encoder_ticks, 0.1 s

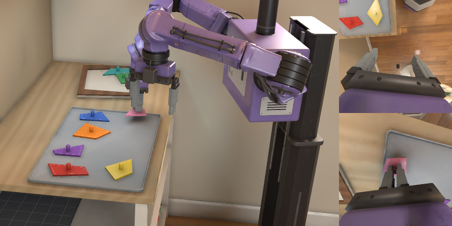R joints 117 44 53 117 -58 -78 79, 437 -164 851, 0 0 -100, -14 99 0, 12. L joints 151 61 47 99 75 123 -133, 465 349 1091, 0 0 -100, -87 50 0, 94. Torso joints 688. Camera 681 1650 1685, -18 -89 -42, -98 17 5
3384,2546,2646,3381,1390,1162,2944,12,3765,2738,2583,3173,2902,3444,538,94,688

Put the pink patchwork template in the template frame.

3415,2649,2666,3384,1436,1069,2771,7,3763,2738,2584,3174,2902,3443,541,94,689
